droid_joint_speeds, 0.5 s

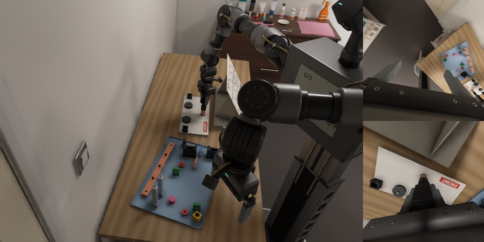R joints 40 96 -112 96 -17 -1 85, 125 -669 902, 0 0 -100, -6 100 0, 35. L joints 127 9 -128 70 -74 45 145, 608 176 1339, 0 0 -100, 0 -100 0, 110. Torso joints 926. Base. Camera 929 482 1952, -37 -65 -66, -89 46 5

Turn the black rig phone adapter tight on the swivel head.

[0.22, 0.01, -0.18, -0.01, -0.04, 0.00, 1.95, 0.78, 0.00, 0.00, 0.00, 0.00, 0.00, 0.00, 0.00, 0.00, 0.000, 0.000, 0.000, 0.000]
